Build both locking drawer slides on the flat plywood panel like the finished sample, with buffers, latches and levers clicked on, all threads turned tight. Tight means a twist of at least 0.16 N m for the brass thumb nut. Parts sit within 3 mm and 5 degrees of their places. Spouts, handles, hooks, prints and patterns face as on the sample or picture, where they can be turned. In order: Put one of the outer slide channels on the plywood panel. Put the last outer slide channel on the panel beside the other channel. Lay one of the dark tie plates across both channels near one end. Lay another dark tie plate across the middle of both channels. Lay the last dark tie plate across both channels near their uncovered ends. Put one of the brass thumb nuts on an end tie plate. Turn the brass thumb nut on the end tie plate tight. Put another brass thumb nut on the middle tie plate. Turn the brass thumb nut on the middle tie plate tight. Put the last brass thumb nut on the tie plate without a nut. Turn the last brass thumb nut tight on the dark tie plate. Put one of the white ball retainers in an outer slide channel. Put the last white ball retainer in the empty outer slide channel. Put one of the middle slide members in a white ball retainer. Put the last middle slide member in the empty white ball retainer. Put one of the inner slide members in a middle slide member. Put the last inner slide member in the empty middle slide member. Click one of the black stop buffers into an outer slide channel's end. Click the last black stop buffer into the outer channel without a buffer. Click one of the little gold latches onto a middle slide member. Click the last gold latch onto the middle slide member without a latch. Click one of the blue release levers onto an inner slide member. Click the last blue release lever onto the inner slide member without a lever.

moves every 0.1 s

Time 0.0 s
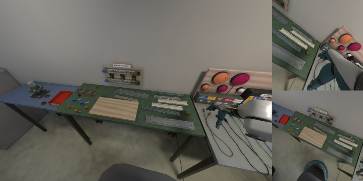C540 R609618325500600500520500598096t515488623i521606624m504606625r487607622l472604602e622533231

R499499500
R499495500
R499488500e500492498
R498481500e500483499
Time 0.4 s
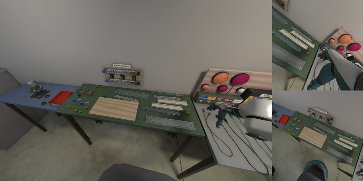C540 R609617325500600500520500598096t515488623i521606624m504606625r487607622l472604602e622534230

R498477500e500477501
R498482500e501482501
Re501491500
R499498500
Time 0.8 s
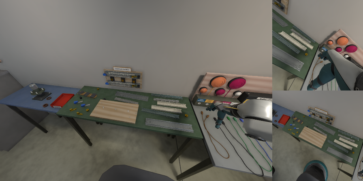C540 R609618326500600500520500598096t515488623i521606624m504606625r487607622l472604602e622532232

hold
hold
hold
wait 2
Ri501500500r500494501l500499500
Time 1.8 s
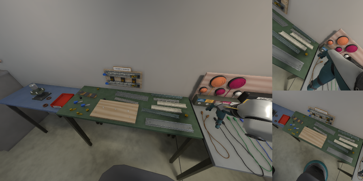C540 R609618326500600500520500598096t515488623i523605624m505606625r487557610l474570608e621532232

Rr502492471l503482460
Rl500499479
Rl501500496
R499498500r500501496l501501496
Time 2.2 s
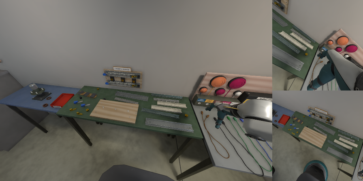C540 R609618326500600500520500598096t515488623i524605624m506606625r490539570l478538562e621532232

R501497500
R505496501502501499500r500500498l500500498
R510494503503502498500r500500499l500500499
R515491504504503497500
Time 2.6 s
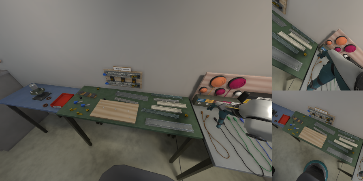C540 R611617326501600502521498598096t515488623i524605624m506606625r490540567l479539560e622534230

R520489504505504497500
R525487504507505496500
R529487503508506496500
R533486502508507495500
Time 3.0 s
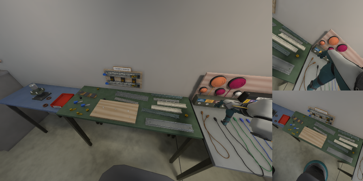C540 R621613328506599510527489596096t515488623i524605624m506606625r490540567l479539559e624541224

R537486501508508495500
R539487499508510494500
R541489497508511494500
R542492494508512495500
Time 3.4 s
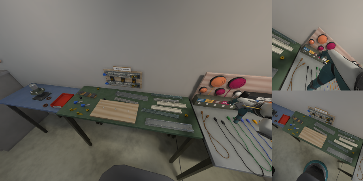C540 R637609329514597519537476590096t515488623i524605624m506606625r490540567l479539559e626553217

R542496492507512496500
R541501491506513496500
R538505490505514497500e493547495
R535510490505514498500e490553498
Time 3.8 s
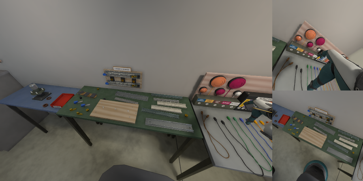C540 R654609326523594524551467580096t515488623i524605624m506606625r490540567l479539559e624571213

R529515490504514499500
R524520491502514500500
R518525493501513502500
R512528496500512503500
